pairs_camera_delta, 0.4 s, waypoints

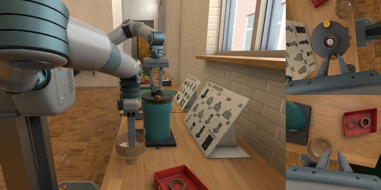R -40 167 630, 1 97 24, 6 24 -97, 35. L 69 -30 917, 1 97 24, -100 0 3, 32. Base. Camera 449, -2 -97 -24

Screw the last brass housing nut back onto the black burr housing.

R: position x=+0 y=+0 z=+0 | L: position x=+0 y=+1 z=+0 rotation rx=+0.7 ry=+51.1 rz=+12.6 grip=-18 | base forward=+0 left=+0 turn_left=+0.0
